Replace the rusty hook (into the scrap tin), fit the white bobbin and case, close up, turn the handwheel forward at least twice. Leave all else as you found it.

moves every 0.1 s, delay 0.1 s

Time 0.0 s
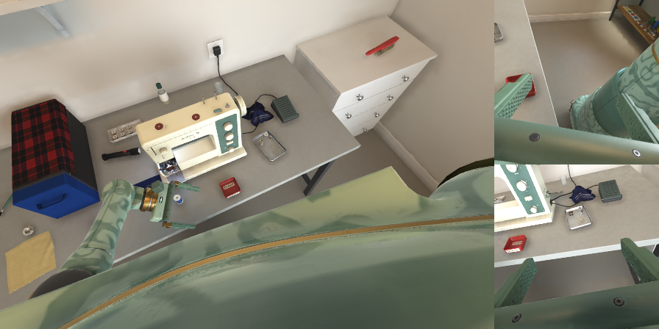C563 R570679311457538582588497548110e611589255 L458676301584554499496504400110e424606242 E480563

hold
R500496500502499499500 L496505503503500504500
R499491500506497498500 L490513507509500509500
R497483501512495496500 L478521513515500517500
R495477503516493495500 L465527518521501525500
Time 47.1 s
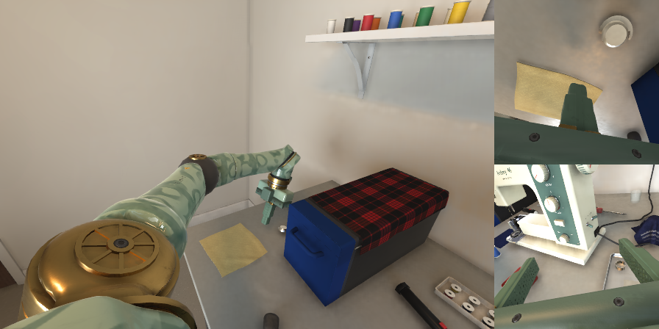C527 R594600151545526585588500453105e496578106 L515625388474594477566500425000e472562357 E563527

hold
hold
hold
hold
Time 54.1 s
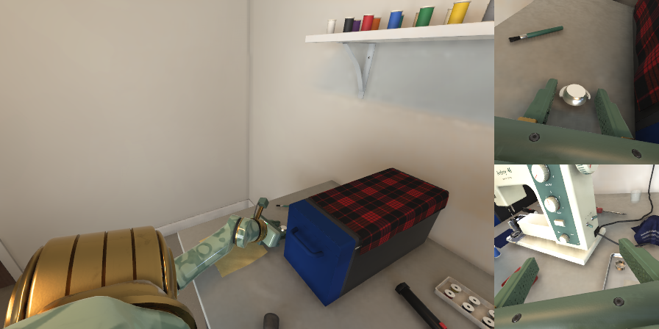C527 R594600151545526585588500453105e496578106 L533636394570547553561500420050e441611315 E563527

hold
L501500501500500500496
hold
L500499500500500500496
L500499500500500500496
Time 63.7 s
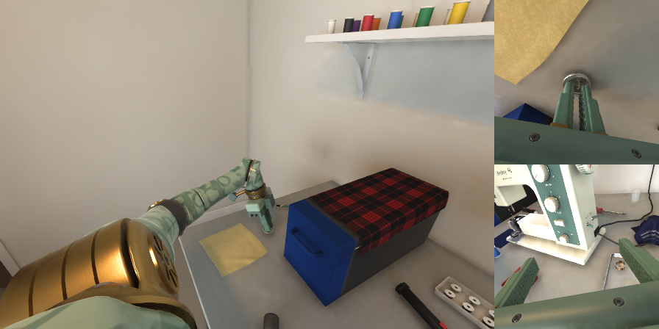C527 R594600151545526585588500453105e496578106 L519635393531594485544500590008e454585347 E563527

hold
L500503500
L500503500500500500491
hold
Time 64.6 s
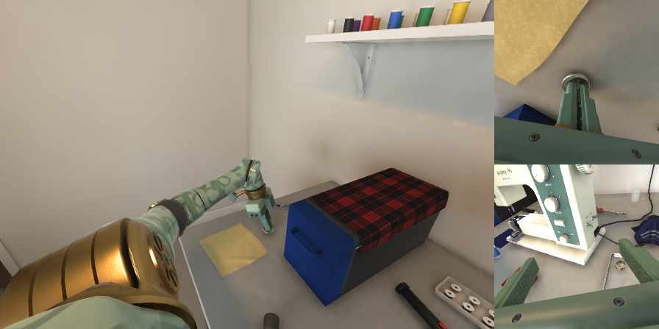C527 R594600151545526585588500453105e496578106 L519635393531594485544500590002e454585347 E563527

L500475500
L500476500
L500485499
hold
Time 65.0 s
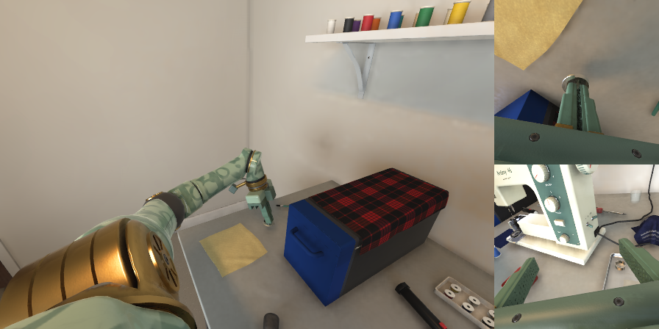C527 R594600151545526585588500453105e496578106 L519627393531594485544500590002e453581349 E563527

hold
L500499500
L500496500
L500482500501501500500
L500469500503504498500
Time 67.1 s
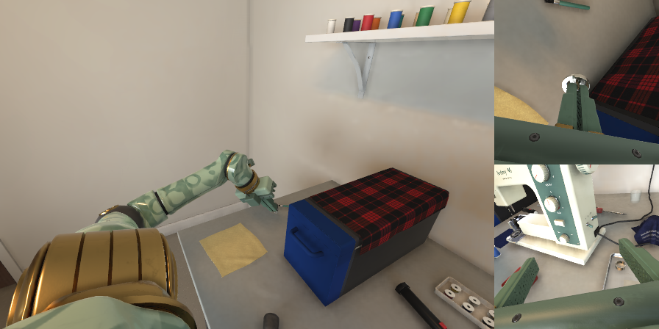C527 R594600151545526585588500453105e496578106 L521613391558579519576456453002e432583339 E563527

L502497499526521502500
L501497498526520502500
L500497498525518503500
L500498498521515503500
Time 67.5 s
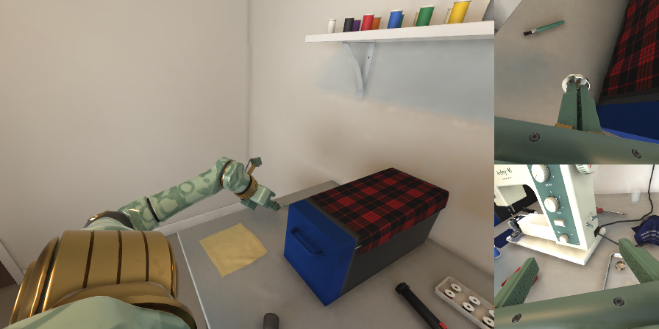C527 R593600151545526585588500453105e496578106 L522611390564572529557482420002e427584335 E563527

L501499499512509502500
hold
L500500500
L499499500500500500500
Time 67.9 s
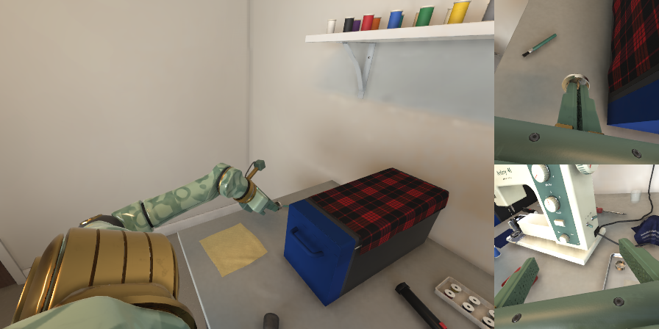C527 R593600151545526585588500453105e496578106 L522611390566567533545500411002e425585333 E563527

hold
L500500500
B495496501
B486490502
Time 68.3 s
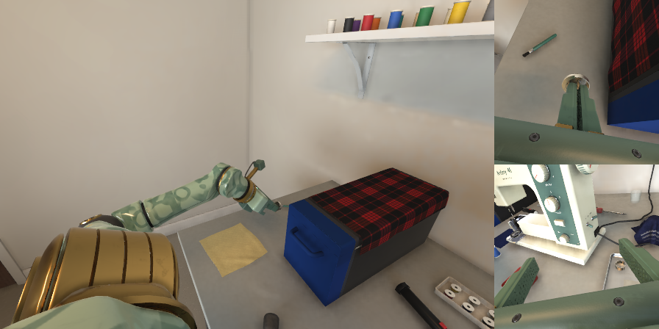C527 R593600151545526585588500453105e496578106 L522611390566567533545500411002e425585333 E563527

B476484503
B468478504
B462474506
B459471506
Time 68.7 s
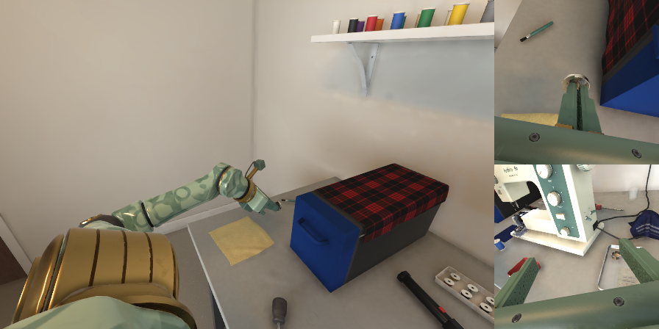C527 R594600151545526585588500453105e497578107 L522611390566567533545500411002e427585335 E563527

B459472506
B462473505
B467477505
B475483504
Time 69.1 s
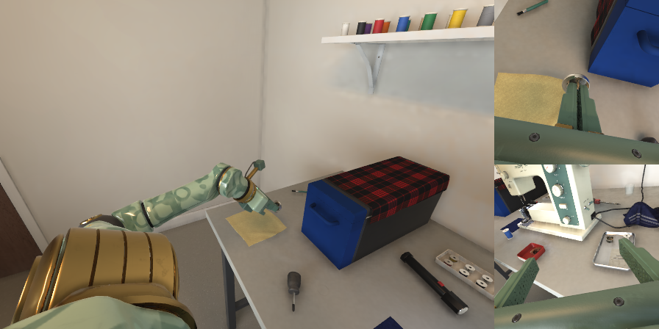C527 R594600151546526585588500453105e497578108 L522611390566567534545500411002e427585336 E563527

B484489503
hold
B498496500
B499493501
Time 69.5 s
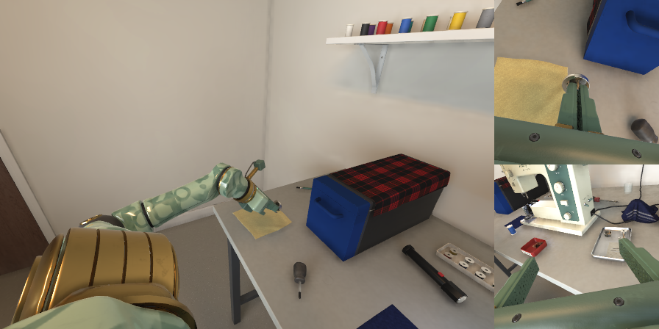C527 R594600151546526585588500453105e496578106 L522611390566567534545500411002e425585334 E563527

B497487503
B496482504
B495476505
B494471506
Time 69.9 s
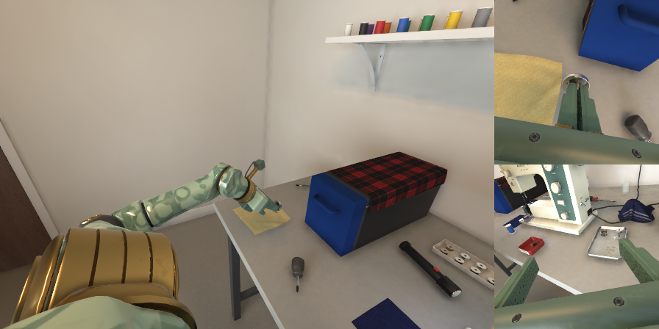C527 R594600151546526585588500453105e496578107 L522611390566567533545500411002e425585334 E563527

B492467507
B492463508
B491459509
B490456510
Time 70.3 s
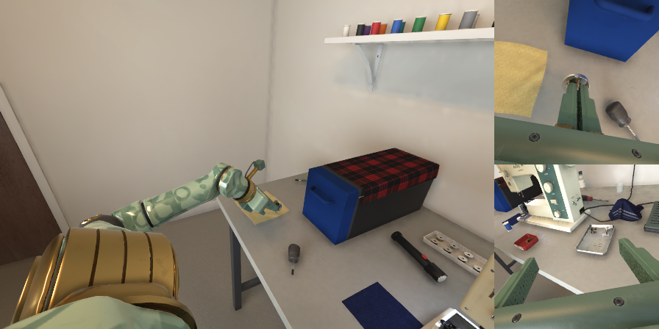C527 R594600151546526585588499453105e496578107 L522611390566567533545500411002e425585335 E563527

B490453510
B489449511
B489447511
B488447511
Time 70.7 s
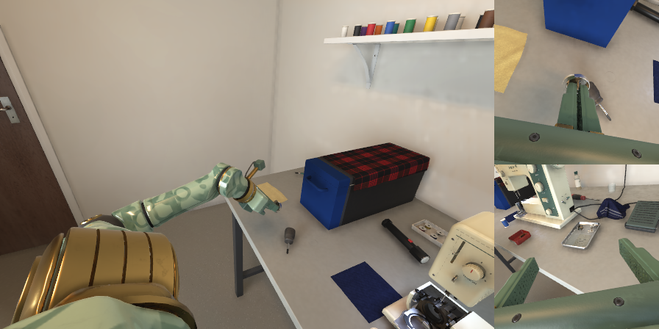C527 R593600151545526585588500453105e495578108 L522611390566567533545500411002e425585336 E563527

B488445511
B488443512
B488443512
B488444512
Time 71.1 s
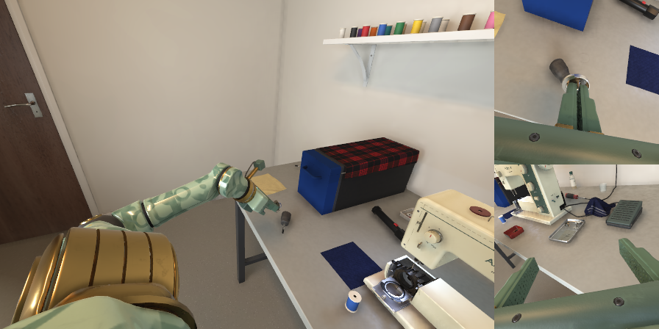C527 R594600151545526585588500453105e495578109 L522611390566567533545500411002e425585337 E563527

B488445512
B488446512
B489447511
B489450511
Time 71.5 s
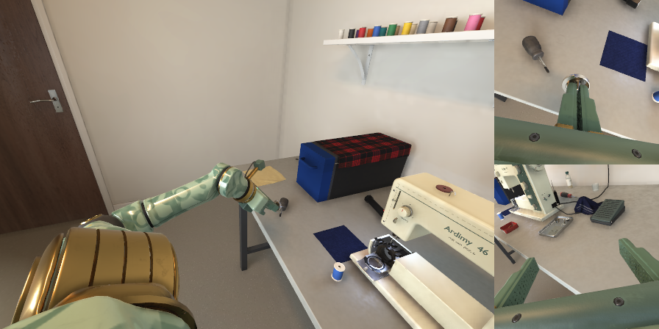C527 R593600151545526585588500453105e495578108 L522611390566567533545500411002e425585336 E563527

B490452510
B490455510
B491459509
B491462508
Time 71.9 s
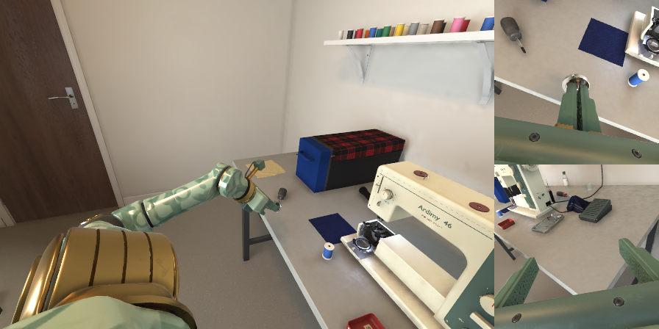C527 R593600151545526585588500453105e495578108 L522611390566567533545500411002e425585336 E563527

B493467507
B494471506
B495476505
B496481504
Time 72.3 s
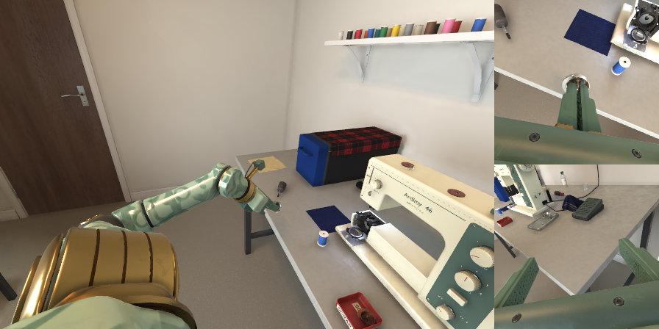C527 R593600151545526585588500453105e496578107 L522611390566567534545500411002e425585335 E563527

B497486503
B498491502
hold
hold
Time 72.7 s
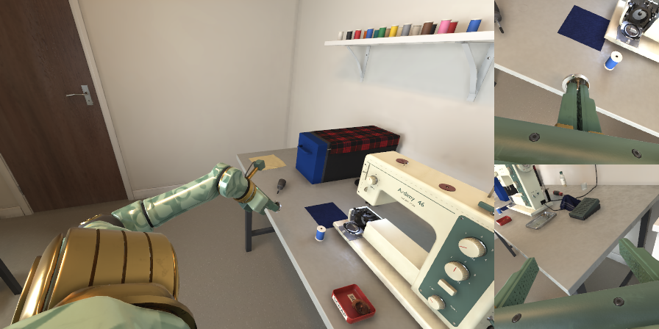C527 R593600151545526585588500453105e496578106 L522611390566567534545500411002e425585334 E563527

hold
L512500498502503495500
L527499495503505490500
L542500493505507487500
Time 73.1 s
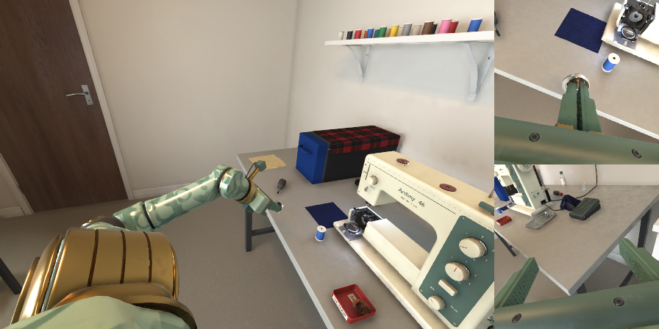C527 R594600151545526585588500453105e496578106 L525611390570564533543499410002e426586333 E563527

L551501492506508487500
L555502491506507488500
L556502490506507489500
L556502490506506490500
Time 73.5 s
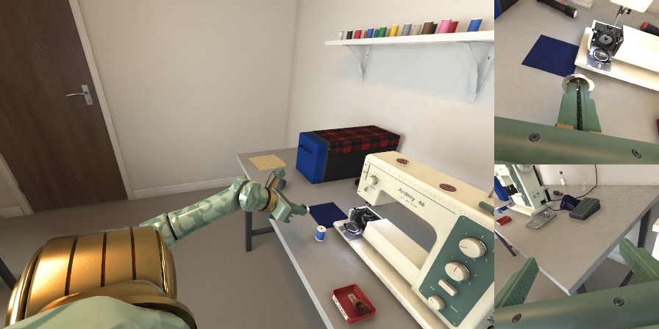C527 R594600151545526585588500453105e496578106 L546612386582548529534500406002e436594334 E563527

L556502490506506491500
L554504492505505493500
L551506494505504494500
L542511500503502496500
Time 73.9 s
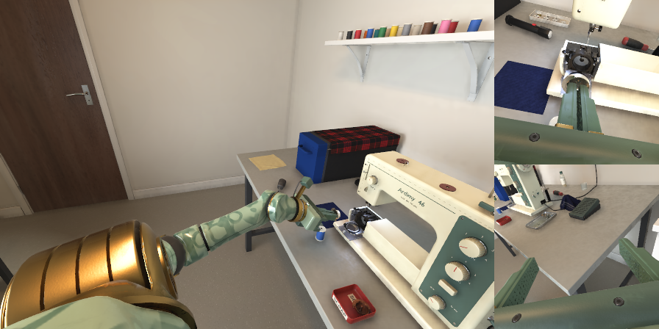C527 R593600151545526585588500453105e496578106 L569613382590537525526503404002e454601335 E563527

L533515505
L526517509
L523516509
L514511506
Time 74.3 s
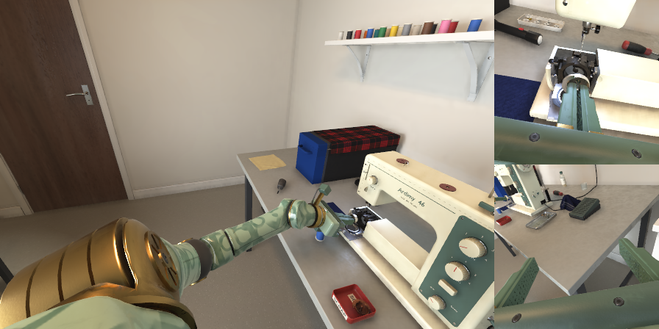C527 R593600151545526585588500453105e496578106 L583619384591534525525505403002e468603334 E563527

L505504502500500500500
hold
hold
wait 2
L501501501499500506500
